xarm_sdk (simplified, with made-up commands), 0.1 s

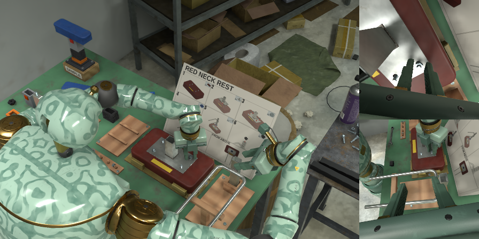R 470 -296 261, -7 74 -67, 100 9 -1, 47. L 514 -63 69, 0 -1 -100, 70 -71 1, 21. Base. Camera -290 -664 1298, 54 44 -72, 61 -79 -2
right.set_servo_cartesian([469.9, -295.5, 261.3, -179.5, -47.7, 94.8])
right.set_gripper_position(359)
left.set_servo_cartesian([514.0, -62.6, 69.4, 179.6, 0.1, 44.8])
left.set_gripper_position(161)
base.move(0.0, 0.0, 0.0)

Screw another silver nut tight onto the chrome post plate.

right.set_servo_cartesian([469.9, -295.4, 261.2, -179.5, -47.7, 94.8])
left.set_servo_cartesian([513.7, -62.2, 68.9, 179.6, 0.1, 73.8])
